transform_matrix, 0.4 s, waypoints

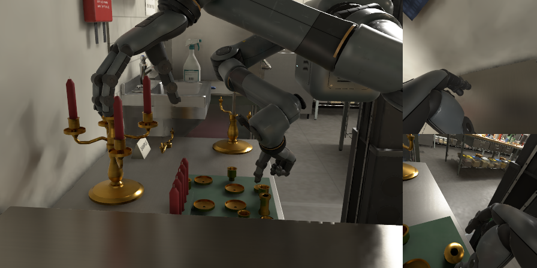R 213 81 869, 25 -23 -94, -76 -65 -4, 34, tips 17 12 123, 27 80 125, 6 44 75, -13 40 67. L 461 489 1162, 0 0 -100, -82 -58 0, 96, tips 17 13 122, 29 -106 123, 6 -107 125, -18 -107 121. Base. Camera 321 1035 1280, 8 -95 -30, -100 -8 1
right matrix: 0.601 -0.761 0.245 0.213 -0.726 -0.648 -0.231 0.081 0.334 -0.039 -0.942 0.869; gripper: 0.034; thumb: 0.017 0.012 0.123; index: 0.027 0.080 0.125; middle: 0.006 0.044 0.075; ring: -0.013 0.040 0.067
left matrix: 0.579 -0.815 -0.002 0.461 -0.815 -0.579 -0.001 0.489 0.000 0.002 -1.000 1.162; gripper: 0.096; thumb: 0.017 0.013 0.122; index: 0.029 -0.106 0.123; middle: 0.006 -0.107 0.125; ring: -0.018 -0.107 0.121
base: 0.000 0.000 0.000

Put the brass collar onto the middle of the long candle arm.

right matrix: 0.606 -0.755 0.250 0.222 -0.724 -0.654 -0.221 0.070 0.330 -0.047 -0.943 0.826; thumb: 0.017 0.013 0.123; index: 0.027 0.079 0.125
left matrix: 0.579 -0.815 -0.001 0.461 -0.815 -0.579 0.000 0.489 -0.001 0.001 -1.000 1.162
